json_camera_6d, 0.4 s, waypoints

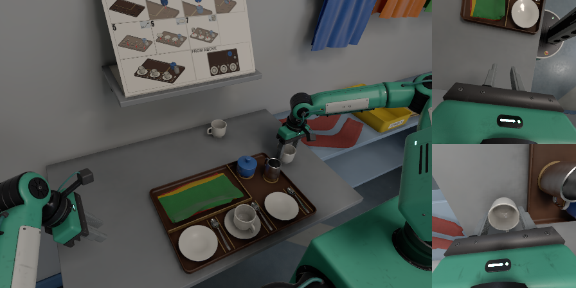R 271 29 1108, -7 75 66, -85 29 -43, 62. L -275 202 681, 36 53 77, 47 61 -64, 30. Base. Camera 774, 8 -75 -65
{"right": {"position": [0.271, 0.029, 1.108], "rotation": [0.515, 0.591, -0.620, -0.854, 0.292, -0.432], "gripper": 0.062}, "left": {"position": [-0.275, 0.202, 0.681], "rotation": [0.808, -0.589, 0.024, 0.465, 0.613, -0.638], "gripper": 0.030}, "base": [0.000, 0.000, 0.000]}

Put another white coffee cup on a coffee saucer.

{"right": {"position": [0.276, 0.014, 1.088], "rotation": [0.585, 0.565, -0.581, -0.807, 0.341, -0.481], "gripper": 0.058}, "left": {"position": [-0.275, 0.202, 0.681], "rotation": [0.811, -0.585, 0.029, 0.465, 0.612, -0.639], "gripper": 0.030}, "base": [0.000, 0.000, 0.000]}
